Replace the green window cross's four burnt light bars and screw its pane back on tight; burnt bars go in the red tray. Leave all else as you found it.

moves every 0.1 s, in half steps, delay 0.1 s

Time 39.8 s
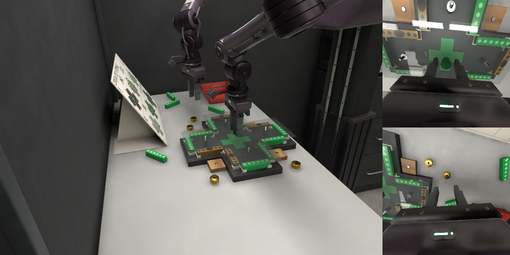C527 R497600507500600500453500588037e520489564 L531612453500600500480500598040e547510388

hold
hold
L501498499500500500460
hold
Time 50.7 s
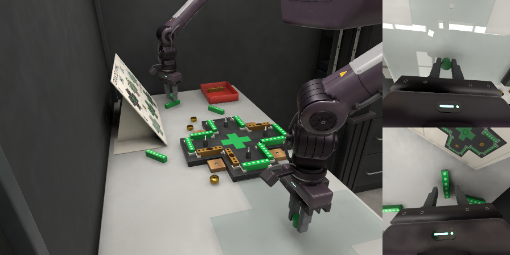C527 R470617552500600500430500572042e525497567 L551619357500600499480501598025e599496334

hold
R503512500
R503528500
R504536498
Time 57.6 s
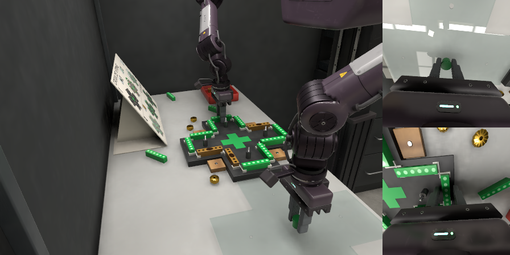C527 R523620493500600500480500598034e519510557 L551619356500600499480501598025e598496334

R501458501
R498438493500498500500
R496428478
R487442448500500500500
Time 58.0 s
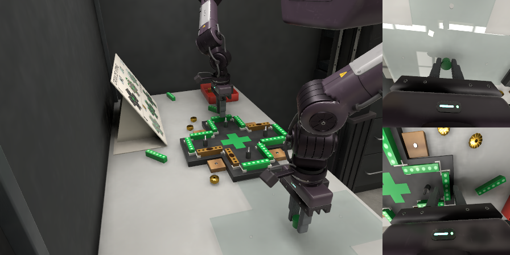C527 R523612492500600500479500598034e519507559 L551619356500600499480501598025e598496334

R480472418
R474492397
R474498391
R476498392e454510386
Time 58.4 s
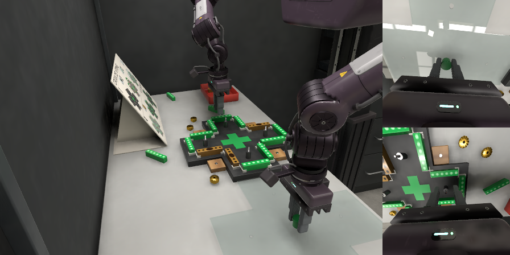C527 R518604476500600500479500598034e511510546 L551619356500600499480501598025e598496334

R476498395e457490383
R473498395e465482383
R474498397e480488388
R475510405
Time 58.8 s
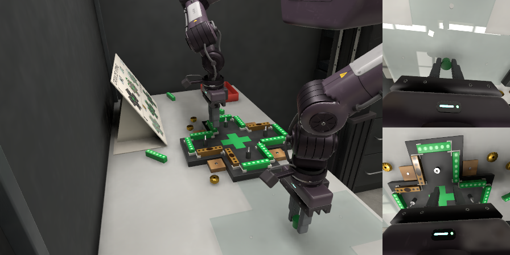C527 R512604452500600500479500598034e502510521 L551619356500600499480501598025e598496334

R479530419
R489548450
R498560482
R501554501
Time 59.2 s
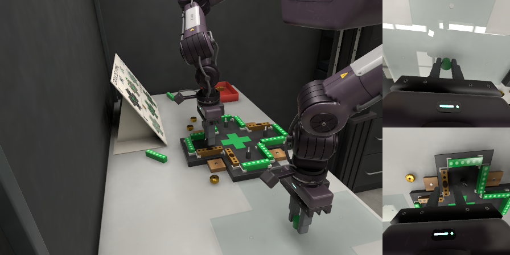C527 R507610434501600501479499598034e503513502 L551619356500600499480500598025e599496334

R500538506 L502494504500502500500
R500520506
hold
R503500503
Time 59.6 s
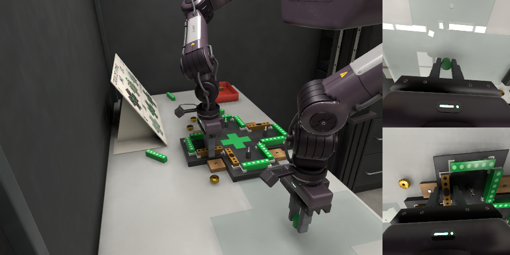C527 R507619434500600500479500598034e505517500 L551619356500600500481500598025e598496334

R503500503499500501475
hold
hold
hold
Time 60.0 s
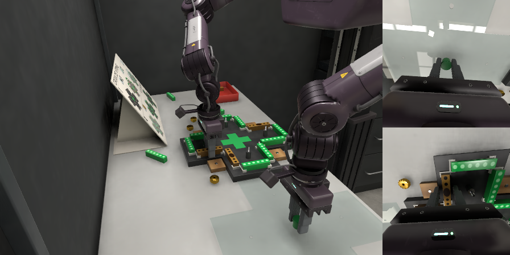C527 R507620434500600500479500598027e505517501 L551619356500600500481500598025e599496334

hold
hold
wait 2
R501472501
R502446504
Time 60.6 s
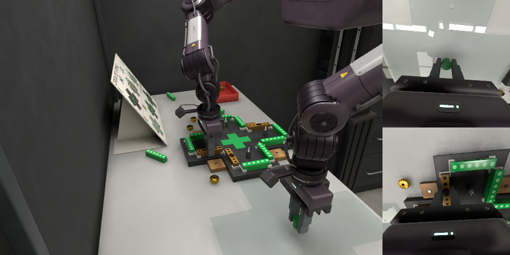C527 R507619434500600500479500598017e505517501 L551619356500600500481500598025e599496334

R502432515
R505430537
R508452569501502499500
R514480596
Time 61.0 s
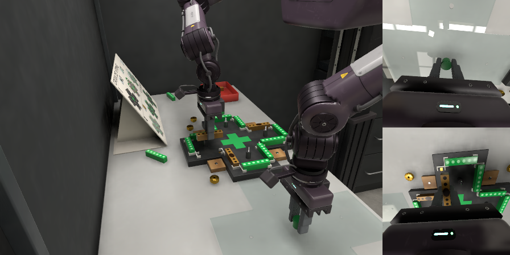C527 R508605439499600499479500598017e502511507 L551619356500600500481500598025e599496334

R516496608
R516500611
R516500611e518480597
R516500608e524474596
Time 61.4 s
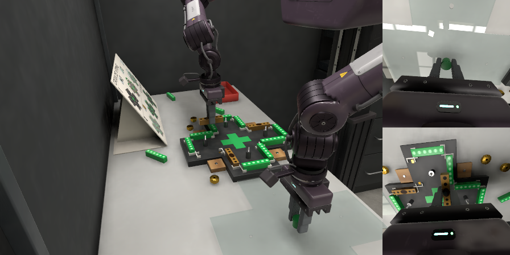C527 R511604462500600500480500598017e503509528 L551619356500600500481500598025e599496334

R516500608500502500500
R516500608
R516500608
R516500608
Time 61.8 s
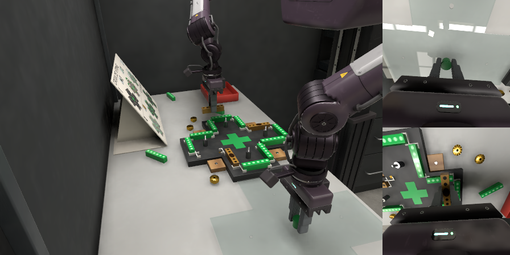C527 R514604485500600500481500598017e511503550 L551619356500600500481500598025e599496334

R517500610
R516498608
R514498607500502500500
R516500608
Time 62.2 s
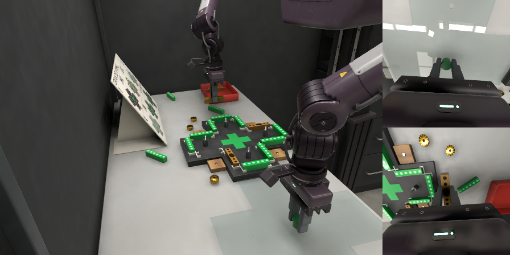C527 R517604509500600500481500598017e527495569 L551619356500600500481500598025e598496334

R517500607
R516500605
R514498607
R516498608500502500500e569460522
